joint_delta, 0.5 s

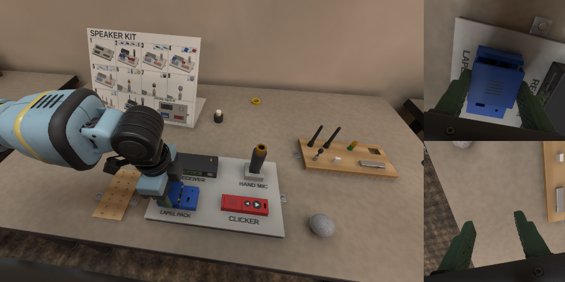R joints 124 72 -75 119 -79 106 -42, 416 -361 211, 0 0 -100, 100 0 0, 49. L joints 116 43 -94 127 83 -81 -6, 398 139 57, 0 -8 -100, 100 1 0, 55. Torso joints 361. Base. Camera 208 10 480, 66 9 -75, 13 -99 0

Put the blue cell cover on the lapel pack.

R500500500500500500501500 L505473487490493468519490 B500500500
